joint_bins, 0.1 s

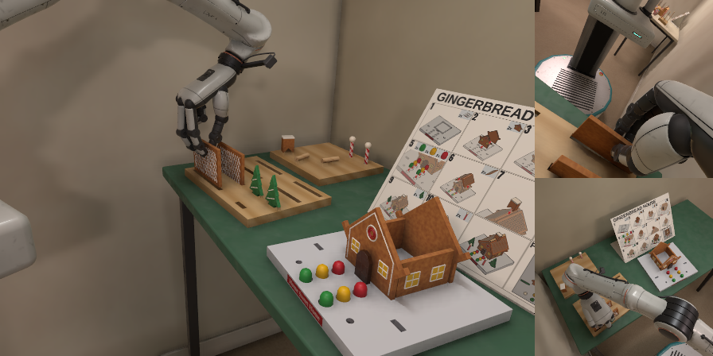R joints -1 59 53 -33 129 154, 648 40 883, 0 0 -100, -94 34 0, 3, tips 22 53 176, 33 78 178, 9 77 178, -14 58 81, -31 58 74. Torso joints 523. Base. Camera -12 -637 1181, 74 55 -37, 61 -80 3

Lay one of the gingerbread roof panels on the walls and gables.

129 123 125 124 134 124 0 128 128 128 128 128 128 128 127 127 128 129 127 128 129 127 128 128 128 128
